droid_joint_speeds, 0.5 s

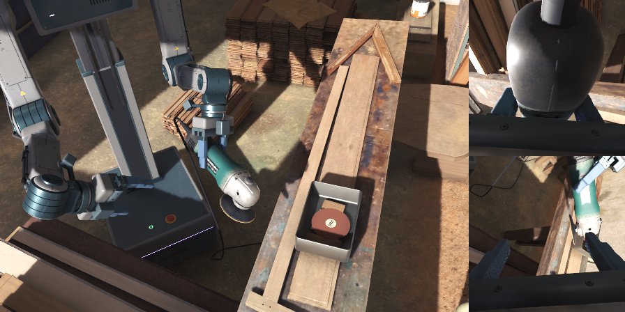R joints 42 -2 64 50 -110 24, 676 -64 1006, -19 74 -65, 20 68 71, 99. L joints 11 -3 107 17 -88 -152, 600 155 942, 47 -33 -82, -29 82 -50, 59. Torso joints 864. Camera 1357 -65 1746, -66 25 -71, 42 90 -8

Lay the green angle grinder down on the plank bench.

[0.00, 0.02, 0.00, 0.02, 0.00, -0.01, 0.10, -0.30, 0.34, 0.13, -0.55, 0.33, 0.22, 0.55, 0.000]
